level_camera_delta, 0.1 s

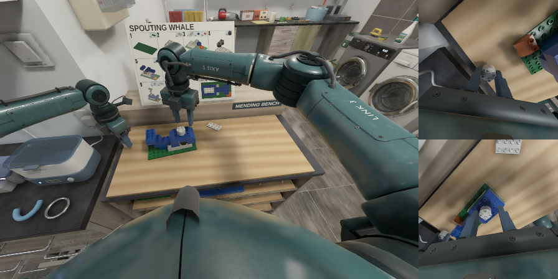R -92 336 395, 0 100 0, 95 0 -32, 42. L -328 414 362, 0 100 0, 79 0 -61, 30. Base. Head -7 48. Camera 464, 0 74 67, 100 0 0

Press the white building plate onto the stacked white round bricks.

R522500517500532500500 L504483500500502500471 B500500500 E500500
